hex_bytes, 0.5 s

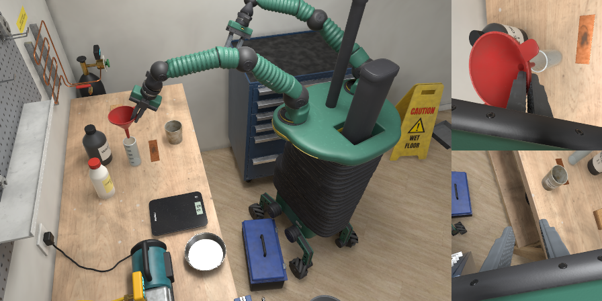R 18 891 1444, -38 82 -44, -87 -47 -13, 40. L -366 937 1052, -51 86 1, 86 51 -2, 5. Base. Camera 1211, 0 73 68, 100 0 0

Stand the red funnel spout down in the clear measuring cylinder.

804800803800800800A257FA94FA9D8127FE7FFFF4800800800
